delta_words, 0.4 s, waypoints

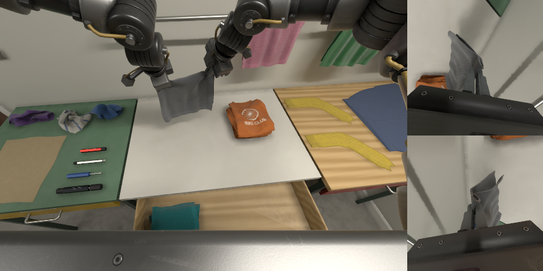R 20 352 550, -30 83 47, 33 55 -76, 5. L -144 351 487, -6 82 57, -34 -55 76, 5. Base. Head 0 54. Camera 1556, 0 81 58, 100 0 0

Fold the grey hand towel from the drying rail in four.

R left 25 down 65 away 15 tipnear 3 ccw 3 tipright 2 close 4 L left 21 down 66 away 3 tipnear 3 ccw 3 tipright 2 close 5 B500500500
